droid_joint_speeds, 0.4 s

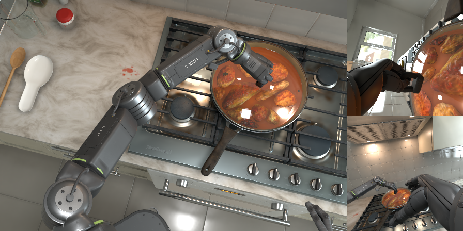R joints 49 43 -21 125 81 -64 58, 465 -69 388, -8 83 -56, 94 26 24, 81, tips 13 -10 103, 18 89 104, 3 90 105, -11 90 102, -24 88 86. L joints 65 35 -38 46 -81 67 78, 710 286 183, 57 -12 -81, -9 97 -21, 0, tips 13 -42 101, 19 -46 104, 5 -42 104, -9 -36 47, -18 -35 43. Torso joints 830. Camera 250 56 1129, 16 27 -95, 86 -52 0

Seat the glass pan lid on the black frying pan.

[0.00, 0.00, 0.00, 0.00, 0.00, 0.00, 0.00, 0.00, 0.000, 0.000, 0.000, 0.000, 0.000, 0.000, 0.000, 0.000, 0.000, 0.000, 0.000, 0.000, 0.000, 0.000, 0.000, -0.02, -0.01, 0.00, -0.03, 0.01, -0.02, -0.04, 1.00, 0.000, 0.000, 0.000, 0.000, 0.000, 0.000, 0.000, 0.000, 0.000, 0.000, 0.000, 0.000, 0.000, 0.000, 0.000, 0.000]
